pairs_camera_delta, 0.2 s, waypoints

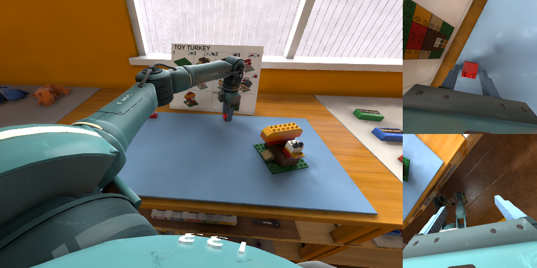R 454 99 61, 0 75 66, 79 40 -46, 110. L 115 -84 680, 0 75 66, 20 64 -74, 47. Base. Head 38 41. Camera 415, 0 -75 -66

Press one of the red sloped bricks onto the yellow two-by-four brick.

R: position x=+0 y=+0 z=+0 | L: position x=+0 y=+2 z=+2 rotation rx=+0.0 ry=+0.1 rz=-0.1 | base forward=+0 left=+0 turn_left=+0.0 | head pan=-0.1 tilt=+0.0
